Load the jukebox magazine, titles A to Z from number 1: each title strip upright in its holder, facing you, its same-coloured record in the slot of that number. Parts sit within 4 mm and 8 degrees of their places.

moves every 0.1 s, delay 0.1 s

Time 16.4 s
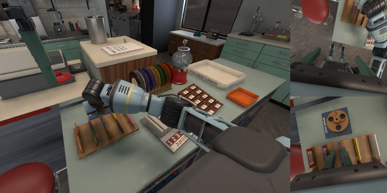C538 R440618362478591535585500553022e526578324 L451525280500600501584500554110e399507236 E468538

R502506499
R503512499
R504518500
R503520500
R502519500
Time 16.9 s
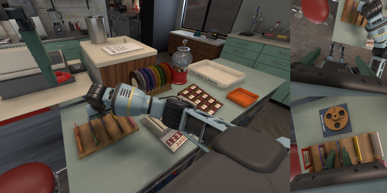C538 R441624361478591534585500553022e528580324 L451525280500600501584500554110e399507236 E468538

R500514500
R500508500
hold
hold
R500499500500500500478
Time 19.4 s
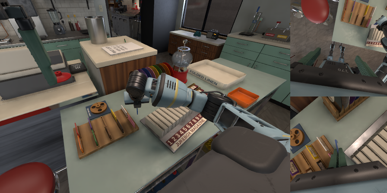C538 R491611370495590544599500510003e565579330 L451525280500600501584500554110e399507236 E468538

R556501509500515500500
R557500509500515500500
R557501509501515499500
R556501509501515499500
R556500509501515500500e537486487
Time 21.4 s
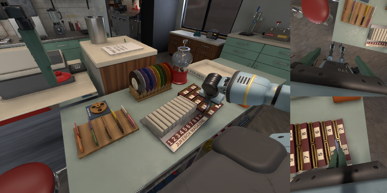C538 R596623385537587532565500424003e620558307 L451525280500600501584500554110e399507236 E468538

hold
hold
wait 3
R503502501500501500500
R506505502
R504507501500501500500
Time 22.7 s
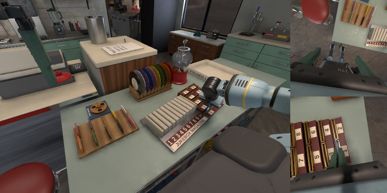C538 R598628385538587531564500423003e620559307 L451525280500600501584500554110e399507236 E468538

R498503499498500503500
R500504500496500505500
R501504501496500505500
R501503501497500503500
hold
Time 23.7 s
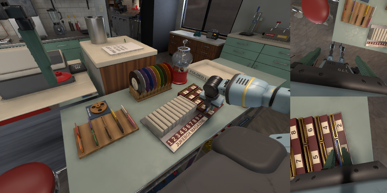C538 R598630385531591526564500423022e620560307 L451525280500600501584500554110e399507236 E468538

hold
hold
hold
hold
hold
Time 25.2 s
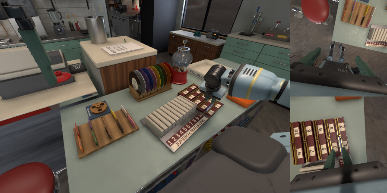C538 R591614383530591528568500427022e621555306 L451525280500600501584500554110e399507236 E468538

R449497483500488500500e491509509
R448501483500487500500
R447501483500487500500
R447501482499488500500
R447501482499488501500
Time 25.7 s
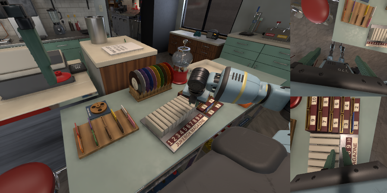C538 R563612373523591534583500445022e616561311 L451525280500600501584500554110e399507236 E468538

R447501482500487501500
R448501482500487500500
R448501482500487500500e469518516
R447501482500487500500e466516516
R447500482500488500500e463516515
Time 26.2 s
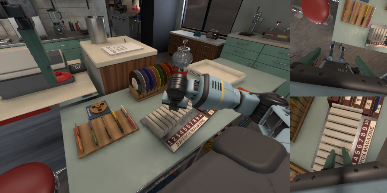C538 R534613364514591539594500466022e602572319 L451525280500600501584500554110e399507236 E468538

R447501482500488500500e461516513
R447501482500487500500e460514511
R447501482500487500500e459513510
R447501482500487500500e458511509
R447501481499487501500e457509507
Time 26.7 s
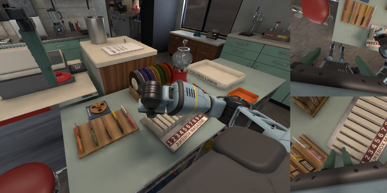C538 R505614354505591541599499489022e580580326 L451526280500600501584500554110e399507236 E468538

R447500482500488501500e457506504
R448500481500488500500
R447501481500487500500
R447501481500487500500
R447501481500487501500
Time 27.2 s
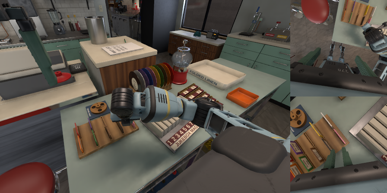C538 R476614344495591540599499513022e556584328 L451526280500600501584500554110e399507236 E468538

R447501481500487501500e458496495
R448501481500487500500e458494494
R447500481500487500500e458494491
R447501481500488501500e458495488
R448500482500488501500e460493486
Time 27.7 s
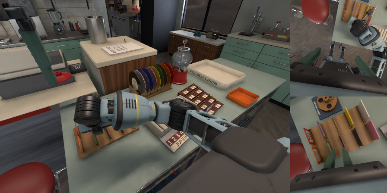C538 R447614333486591538593499537022e532582325 L451525280500600501584500554110e399507236 E468538

R452504482500488501500
R458507484500489501500
R472512490500493500500
R486512495500497500500
R496508498500499501500
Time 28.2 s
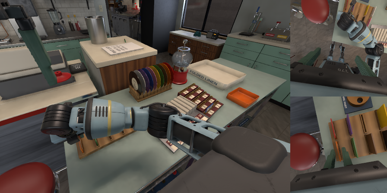C538 R426618325480591535585499552022e514580316 L451525280500600501584500554110e400507236 E468538

R500503500
hold
hold
hold
R500505500
R500510500
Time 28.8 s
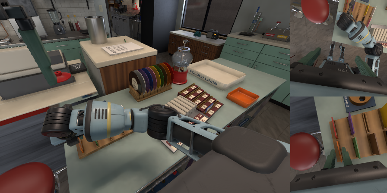C538 R426619325479591535585500553022e513581316 L451525280500600501584500554110e399507236 E468538

R500516500
R500519500
R501517500
R500512500
R500506501
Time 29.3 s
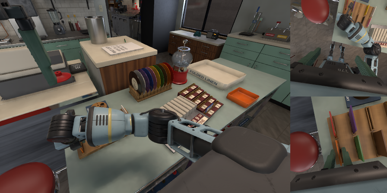C538 R426627325479591535585500553022e514584314 L451525280500600501584500554110e399507236 E468538

R500502500
hold
R500500500500500500478
hold
hold
hold
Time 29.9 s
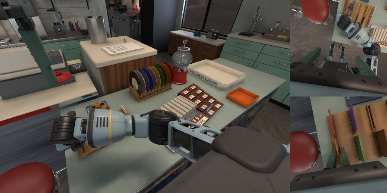C538 R426629325479591535585500553007e514585314 L451525280500600501584500554110e399507236 E468538

hold
hold
R500493500
R501484500e499490505
R503471501
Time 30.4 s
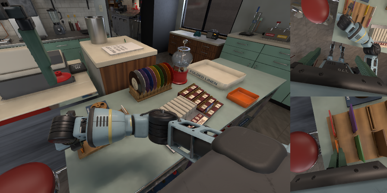C538 R426627325478591535585500553003e514585314 L451525280500600501584500554110e399507236 E468538

R508463504500501500500
R522466509500505500500
R536475515500508500500
R546487520500510500500
R550495521500511500500e539503517
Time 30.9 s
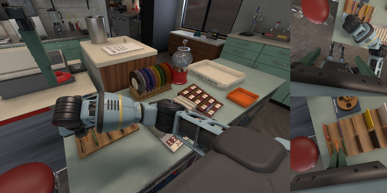C538 R437611330481591537589501546003e520579321 L451525280500600501584500554110e399507236 E468538

R552499521501512499500e542503515
R552498521501512499500e542502512
R552498521501512500500e543502509
R552499521500511500500e544502507
R552499521500511500500e544501505
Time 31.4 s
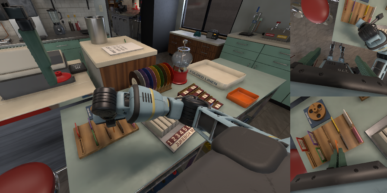C538 R466610342489590541597500525003e543581328 L451525280500600501584500554110e399507236 E468538

R552499521501512499500e543499503
R552498521501512499500e543496501
R552498521500511500500e544495499
R552498520500511500500e544494497
R552498520501511500500e543492495
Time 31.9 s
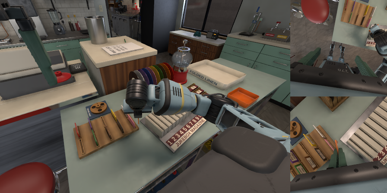C538 R494609353498590543600500504003e567580329 L451525280500600501584500554110e399507236 E468538

R551498521501512500500e542490493
R552498521501512499500
R552498520501511499500
R552498520501511500500
R552498520500511500500
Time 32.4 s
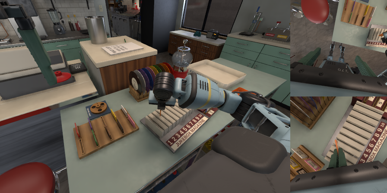C538 R522608364508589544599500483003e590575325 L451525280500600501584500554110e399507236 E468538

R552498520500512499500
R551498520501512499500
R552498520501511499500
R552498520501511500500e526479485
R552498520501511500500e523479485
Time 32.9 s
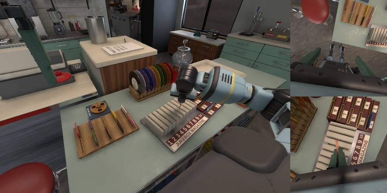C538 R551607375518589543593500462003e608566317 L451525280500600501584500554110e399507236 E468538

R552498520501511500500e519482486
R551498520501511499500e515485488
R551498520501512499500
R552498520501512499500
R552498520500511500500
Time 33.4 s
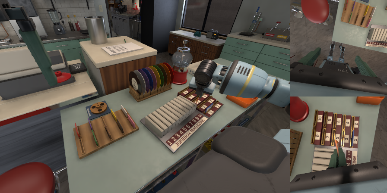C538 R579606386527588539582500443003e618557310 L451526280500600501584500554110e399507236 E468538

R552498520501511500500
R551499519501511499500
R550502519501511499500
R543512517501510499500
R535524513501508499500
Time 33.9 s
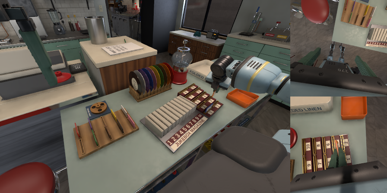C538 R607606397535588533569501427003e620555308 L451526280500600501584500554110e399507236 E468538

R522534508500504499500
R510538504500502500500
R503532501
R500521500
R499510500
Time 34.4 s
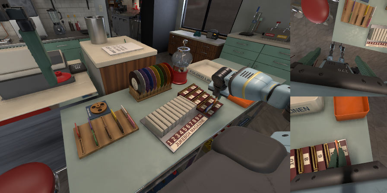C538 R615622400537587531564500423003e617561310 L451526280500600501584500554110e399507236 E468538

hold
hold
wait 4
R500503500
R501507501
R501509501
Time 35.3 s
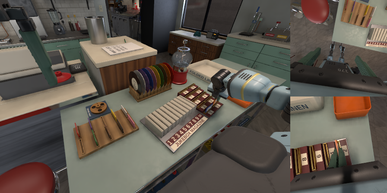C538 R615625400537587531564500423003e617562310 L451526280500600501584500554110e399507236 E468538

R500507500
R499504499
R498502498
R499503499498500502500
R500504500496500505500
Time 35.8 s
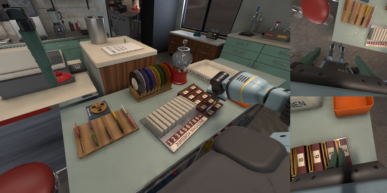C538 R615628400537587531564500423003e616563310 L451526280500600501584500554110e399507236 E468538

R500504501496500505500
R500503501497500503500
hold
R500500500500500501500
hold
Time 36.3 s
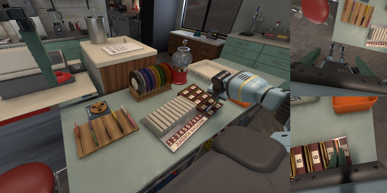C538 R615630400532591526564500423003e614565312 L451526280500600501584500554110e399507236 E468538

hold
R500500500500500500519
hold
hold
hold
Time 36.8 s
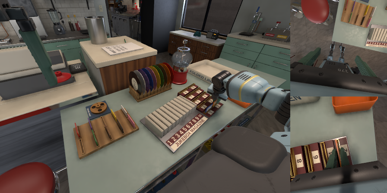C538 R615630400531591527564501423020e615565311 L451526280500600501584500554110e399507236 E468538

hold
hold
R501493500
R500483500
R497470500500499500500
R491463499500497500500
